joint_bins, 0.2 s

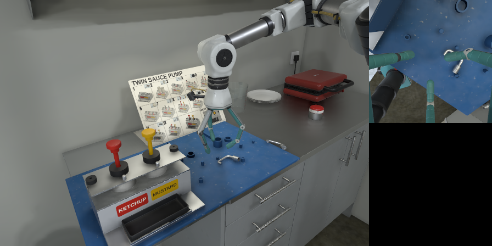R joints 61 104 -77 120 -93 73 -25, 288 -461 114, 1 -1 -100, -75 -67 0, 61, tips 0 -40 194, 30 17 186, -31 18 187. Torso joints 496. Base. Camera 381 203 525, 1 -90 -43, -100 2 -6

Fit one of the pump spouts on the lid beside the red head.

119 137 111 118 129 104 88 62 128 135 113 122 125 121 134 125 119 128 128 128 128
